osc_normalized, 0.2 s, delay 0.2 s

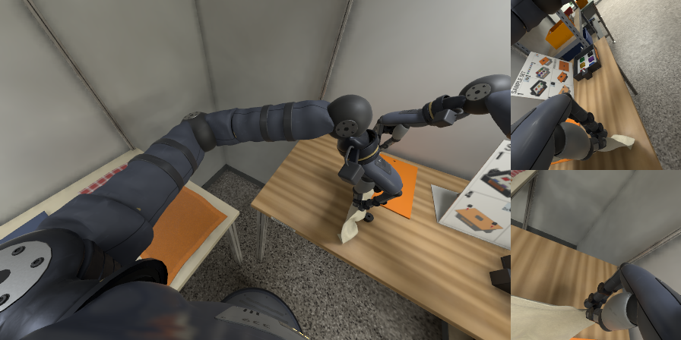R 643 -196 222, 0 0 -100, 56 83 0, 0, tips 13 37 125, 23 47 125, 7 50 126, -10 43 56, -22 42 51. L 401 -139 222, 0 -2 -100, 2 100 -2, 0, tips 15 -38 125, 23 -47 125, 8 -49 127, -10 -43 56, -22 -42 51. Base. Head 20 49. Camera 124 25 573, 62 23 -75, 34 -94 0

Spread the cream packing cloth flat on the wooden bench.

[0.053, 0.236, -0.124, -0.003, 0.009, -0.034, 1.00, 0.000, 0.000, 0.000, 0.000, 0.000, 0.000, 0.000, 0.000, 0.000, 0.000, 0.000, 0.000, 0.000, 0.000, 0.000, 0.058, 0.238, -0.120, -0.073, -0.006, 0.059, 1.00, 0.000, 0.000, 0.000, 0.000, 0.000, 0.000, 0.000, 0.000, 0.000, 0.000, 0.000, 0.000, 0.000, 0.000, 0.000, 0.000, 0.000, 0.000, 0.000, 0.000]
